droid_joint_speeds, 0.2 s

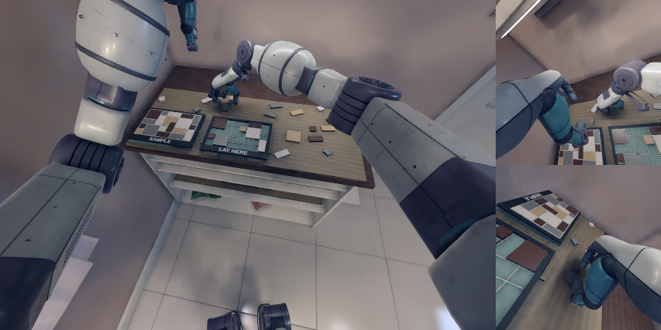R joints 96 18 -75 49 97 -57 -48, 925 -24 36, 0 -1 -100, 36 93 -1, 16, tips 24 33 133, 26 84 135, 9 54 93. L joints 85 13 -32 95 23 -107 34, 837 48 336, 0 0 -100, -100 0 0, 33, tips 23 -22 138, 24 -95 140, 9 -54 93. Torso joints 452. Base. Camera 200 -11 615, 54 -9 -84, -16 -99 0

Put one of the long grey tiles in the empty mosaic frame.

[-0.06, -0.03, 0.02, -0.08, -0.01, 0.03, -0.08, 0.87, 0.000, 0.000, 0.000, 0.000, 0.000, 0.000, 0.000, 0.000, 0.000, 0.00, 0.00, 0.00, 0.00, 0.00, 0.00, 0.00, 0.72, 0.000, 0.000, 0.000, 0.000, 0.000, 0.000, 0.000, 0.000, 0.000, 0.000, 0.000, 0.000, 0.00]
